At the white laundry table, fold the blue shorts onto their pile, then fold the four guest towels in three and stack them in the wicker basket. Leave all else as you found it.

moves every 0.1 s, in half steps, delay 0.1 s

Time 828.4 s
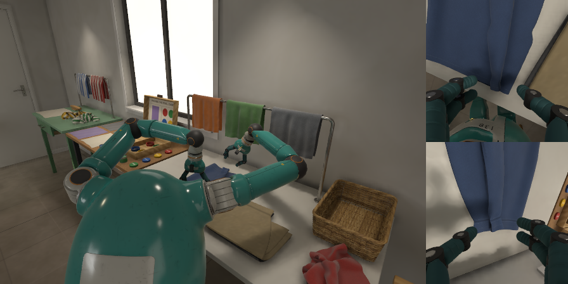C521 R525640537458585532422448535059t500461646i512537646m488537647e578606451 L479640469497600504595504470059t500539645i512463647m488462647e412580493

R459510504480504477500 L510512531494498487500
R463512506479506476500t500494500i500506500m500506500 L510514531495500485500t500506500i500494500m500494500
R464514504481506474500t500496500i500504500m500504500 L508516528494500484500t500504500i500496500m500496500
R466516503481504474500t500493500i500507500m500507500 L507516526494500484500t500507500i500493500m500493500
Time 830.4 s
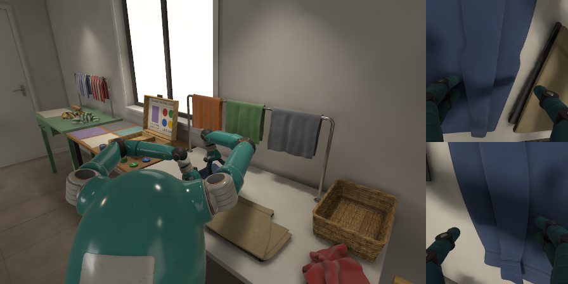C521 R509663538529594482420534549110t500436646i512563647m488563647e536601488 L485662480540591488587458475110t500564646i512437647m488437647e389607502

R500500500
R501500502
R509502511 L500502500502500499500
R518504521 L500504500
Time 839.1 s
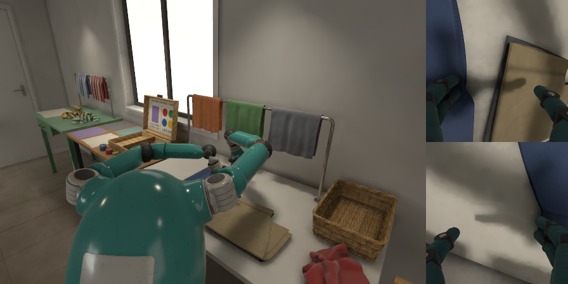C521 R544662542535593490424534556111t500435646i512563647m488563647e553600479 L516662484537591479579458455110t500564646i512437646m488437647e421610496

R499474493504490507500t500502500i500499500m500501500 L498472504504490507500t500497501i500503501m500503501
R499472490504488507500t500510501i500492501m500492501 L495470507504488507500t500490501i500508501m500508501
R498472489504488507500t500499499i500499499m500500499 L492472512504488507500t500502500i500501500m500500499
R495474488504488507500i500499499m500498499 L490476513503488510500t500492501i500507501m500507501
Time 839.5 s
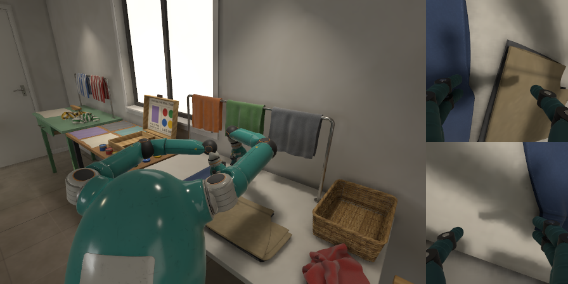C521 R544657541531595496419529550099t500443647i512558647m488560648e557597476 L515656486534593484584463460097t500557647i512443647m488443648e422605496

R494480487504486507500t500498499i500499499m500499499 L489480515503486510500t500503499i500500499m500499499
R493486485502482509500t500503500i500496500m500497500 L486484517503482510500t500495500i500504500m500505500
R490490482498478510500t500515501i500488501m500489501 L478488524502478511500t500487500i500511500m500511500
R486492478495476510500t500502500i500498500m500499500 L471490530500476513500t500498500i500502500m500502500
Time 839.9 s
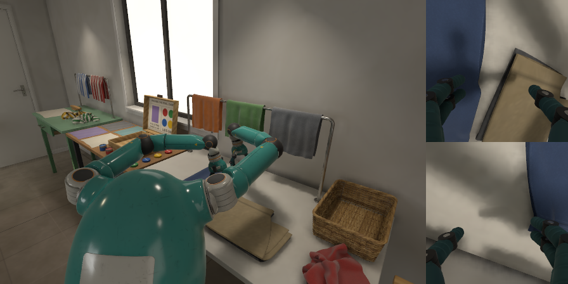C521 R543653538525597501411522540097t500443646i512556647m488558647e561595471 L512652490528596490591471470093t500555646i512446647m488446647e422600495

R481492474496474511500t500510500i500492500m500492500 L464492538500474513500t500490499i500508500m500507500
R480492470496472511500t500495499i500502499m500500499 L458492546500472513500t500506498i500496499m500496499
R477492467496470511500t500499499i500500499m500497499 L452492549500472513500t500504499i500500499m500500499
R473494465496470511500t500501500i500497500m500497500 L446494554500470513500t500505499i500497499m500498499
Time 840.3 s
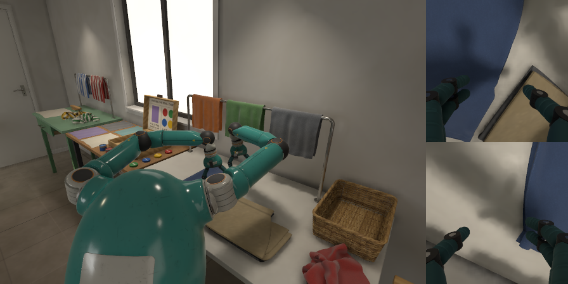C521 R538651532517599503403516520084t500449646i512550647m488551647e566594466 L504651499520598495597480490081t500549646i512451647m488451647e419596496

R472494464495470510500t500512500i500488500m500490500 L446494557499470514500t500499500i500502500m500502500
R470494462495470510500t500503500i500496500m500497500 L445494558499470514500t500492500i500505500m500505500
R470498462495470512500t500511500i500491500m500491500 L446496554500472513500t500495500i500503500m500503500
R470498462495470512500t500497500i500503500m500502500 L449498552502472514500t500488500i500508500m500508500
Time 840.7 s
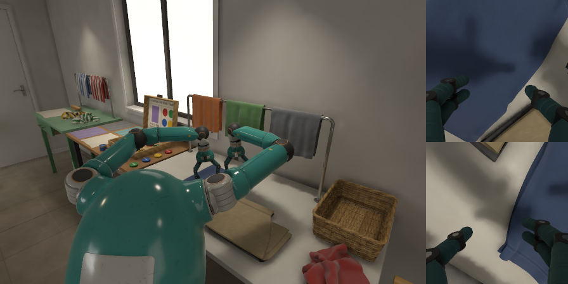C521 R531650524508600503400509497073t500454646i512544647m488545647e569593462 L491649511510599498599490512079t500548646i512452647m488452647e414593497

R470498465495470510500t500496500i500501500m500499500e508492485 L454498548500472513500t500502500i500501500m500501500
R471500467497472508500t500497500m500502500 L461498541501472510500t500493500i500508500m500508500
R472502471498472507500t500501500i500499500m500499500 L468500536501472507500t500503500i500501500m500501500
R472504471498470504500i500499500 L469504535501474504500t500497500i500504500m500504500
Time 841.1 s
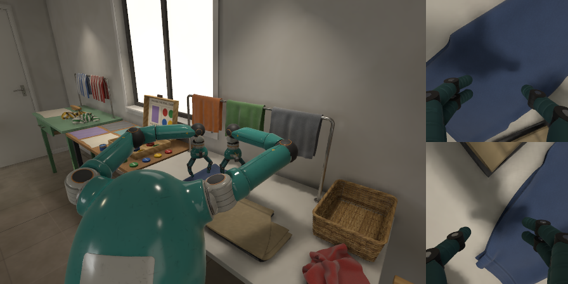C521 R525650516501600501403501475075t500453646i512544647m488545647e572592458 L482649521502600500594498533069t500544646i512458647m488458647e411592498

R472510471498470501500i500498500m500498500 L471510530500476503500t500501500i500499500m500499500
R472514474499472498500t500510499i500491499m500491499 L472514526500476500500
R472516477499474498500t500501500i500498500m500499500 L474516525500476500500t500499500i500501500m500501500
R473518478500474500500t500511498i500491499m500491499 L477520525500476500500i500501500m500501500
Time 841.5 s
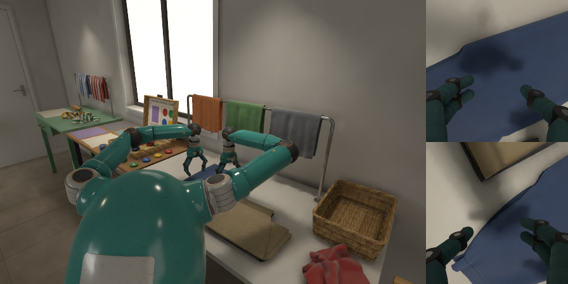C521 R519652510500600500411500454064t500459646i512540646m488540646e572593457 L476652528501600500586499550068t500543646i512458647m488458647e408593499

R476522478500474500500t500499500i500501500m500501500 L480522523500478500500t500498500i500502500m500502500
R476522478500476500500 L480522520500480500500t500491499i500507499m500507499
R475522480498476501500t500497501i500502501m500501501 L483522517500480500500t500497500i500502500m500502500
R474524482498476501500t500499500 L485522516500480500500t500490499i500508500m500508500
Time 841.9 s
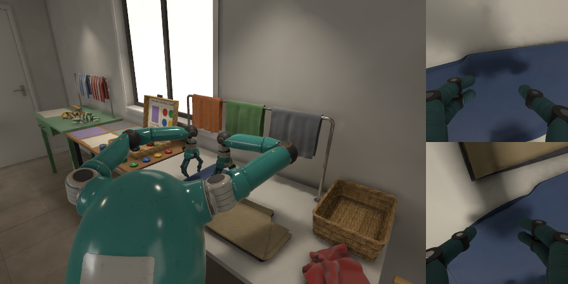C521 R513656505500600500422500438062t500460645i512539646m488539646e572594458 L471656533500600500577500564060t500539645i512462646m488462646e405595500

R477524483500478500500t500501500i500499500m500498500 L486524515500482500500t500502500i500499500m500499500
R478522484500480500500i500499500m500499500 L488522513502482499500t500502500i500499500m500499500
R484516487500486500500 L492516509503486500500
R492508494500494500500 L497508503
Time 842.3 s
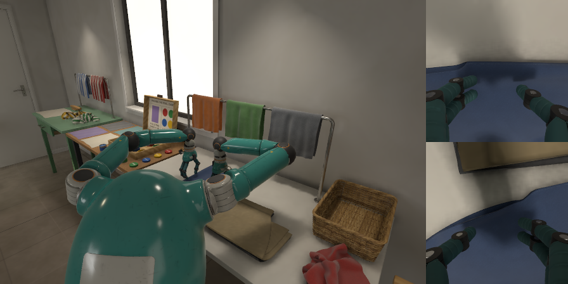C521 R508661501500600500433500426061t500460646i512538647m488538647e571596461 L468661536501600500567499574058t500538645i512463646m488463646e403598500

hold
L500500500
hold
R498508501 L499508498e500498500
R496524501 L499522498497500500500e499502498
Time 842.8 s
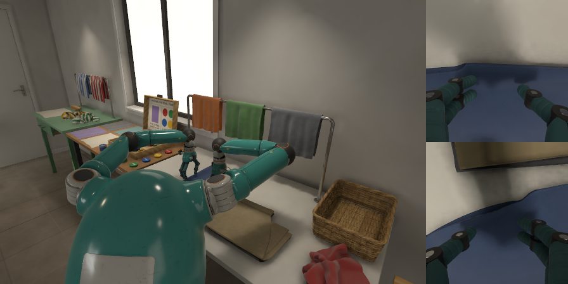C521 R508662501500600500434500425061t500460646i512538647m488538647e571597461 L468662536500600501566499575060t500539645i512462646m488462646e403598500

R494534500 L497534500e501512502
R496536501 L496538498e498522504
R496528501 L496526498
L497512500
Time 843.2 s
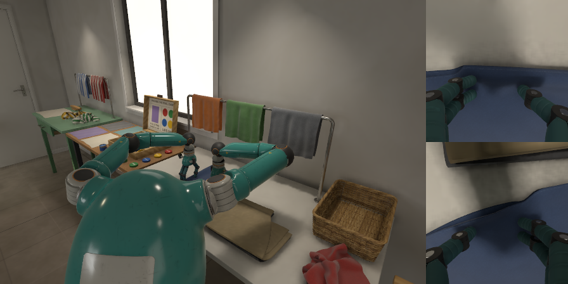C521 R507668501500600500434500425061t500460646i512538647m488538647e570600463 L467668535500600499566500575060t500539645i512462646m488462646e402601501

L500502500
hold
hold
R500502500 L500504500
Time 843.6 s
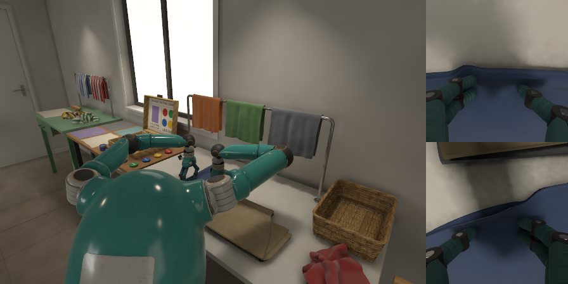C521 R506670501500600500434500425061t500460646i512538647m488538647e570600463 L467669535500600500566500575060t500539645i512462646m488462646e402602501

R500506500 L500506500
R500508500 L500506500
R500508500 L500506500i500499501
R500508500t500501500 L500508500
hold
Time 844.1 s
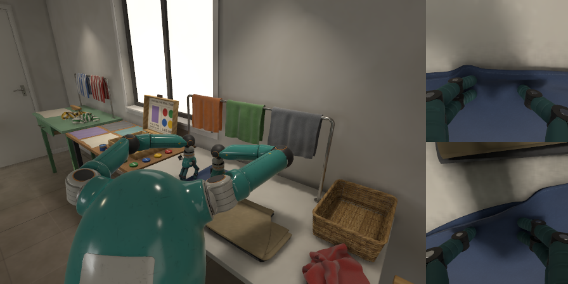C521 R506670501499600500434499425060t500460646i512538646m488538647e570601463 L467670535500600500566500575060t500539645i512463646m488462646e402602501

Ri500499500m500499500 L500510500t500495500i500503500m500504500
Rt500514498i500490499m500489499 Lt500482496i500513498m500513498
Rt500527493i500480496m500479496 Lt500470492i500522496m500522496
Rt500535488i500473493m500472493 Lt500471491i500524495m500524495
Rt500530489i500474493m500474493 Lt500477492i500521495m500521495
